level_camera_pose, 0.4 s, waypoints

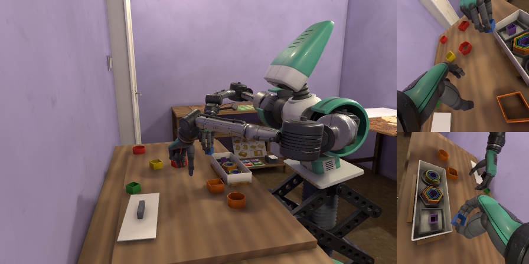R 37 358 1140, -1 100 -1, -39 -1 -92, 25, tips 15 25 124, 24 65 126, 6 64 125, -10 42 56, -22 42 51. L -55 368 936, 1 100 0, 42 -1 -91, 73, tips 15 -2 125, 24 -91 125, 6 -91 126, -10 -41 66, -21 -39 59. Base. Camera 1282, -1 24 97, 100 3 0
R509589535499600499461499408025t500500500i500500500m500500500r500500500l500500500 L486592484501600500542499409073t500500500i500500500m500500500r500500500l500500500 B500500500

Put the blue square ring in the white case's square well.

R518590531499600499510499400010t501511498i500495498m500494498r500500501 L449593475500600500574500433074
